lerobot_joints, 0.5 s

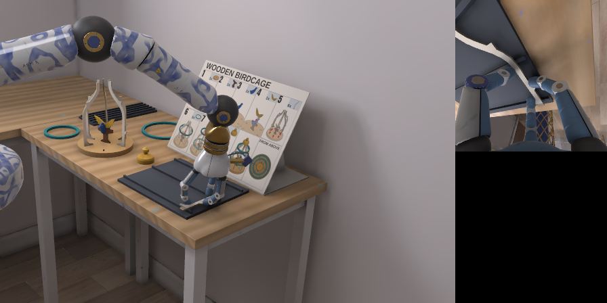R joints 24 66 -5 60 15 60 106, 598 -226 824, -2 16 -99, -77 -63 -9, 41, tips 0 -38 147, 3 2 143, -38 22 147. Torso joints 566. Base. Camera -170 -1206 1478, 60 70 -38, 78 -63 6
{"j1.pos": 23.7, "j2.pos": 65.6, "j3.pos": -5.0, "j4.pos": 60.5, "j5.pos": 14.5, "j6.pos": 60.0, "j7.pos": 106.5, "grip.pos": 29, "thumb_x.pos": 0.0, "thumb_y.pos": -38.0, "thumb_z.pos": 147.0, "index_x.pos": 2.8, "index_y.pos": 1.6, "index_z.pos": 142.9, "middle_x.pos": -38.2, "middle_y.pos": 22.0, "middle_z.pos": 146.9, "t1.pos": 566.2, "forward.pos": 0.0, "left.pos": 0.0, "turn_left.pos": 0.0}

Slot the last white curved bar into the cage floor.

{"j1.pos": 23.7, "j2.pos": 66.1, "j3.pos": -4.9, "j4.pos": 60.4, "j5.pos": 14.6, "j6.pos": 59.4, "j7.pos": 106.4, "grip.pos": 16, "thumb_x.pos": 0.0, "thumb_y.pos": -32.2, "thumb_z.pos": 146.6, "index_x.pos": -0.4, "index_y.pos": 0.4, "index_z.pos": 141.3, "middle_x.pos": -32.4, "middle_y.pos": 19.6, "middle_z.pos": 146.8, "t1.pos": 566.2, "forward.pos": -0.2, "left.pos": 0.0, "turn_left.pos": 0.0}
